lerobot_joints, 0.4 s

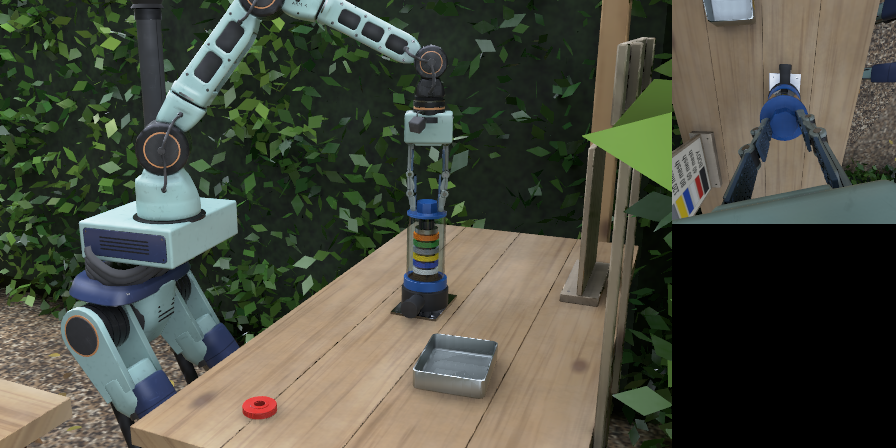R joints -28 31 -11 87 5 63 94, 534 186 994, 0 -1 -100, -98 -21 0, 42. Torso joints 337. Base. Camera 877 -1241 1344, -34 90 -26, 93 35 -1
{"j1.pos": -28.0, "j2.pos": 30.6, "j3.pos": -10.5, "j4.pos": 87.1, "j5.pos": 5.4, "j6.pos": 62.7, "j7.pos": 94.1, "grip.pos": 31, "t1.pos": 336.6, "forward.pos": 0.0, "left.pos": 0.0, "turn_left.pos": 0.0}

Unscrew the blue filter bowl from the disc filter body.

{"j1.pos": -19.4, "j2.pos": 30.6, "j3.pos": 1.2, "j4.pos": 86.1, "j5.pos": -0.7, "j6.pos": 63.8, "j7.pos": 43.1, "grip.pos": 24, "t1.pos": 336.9, "forward.pos": 0.0, "left.pos": 0.0, "turn_left.pos": 0.0}
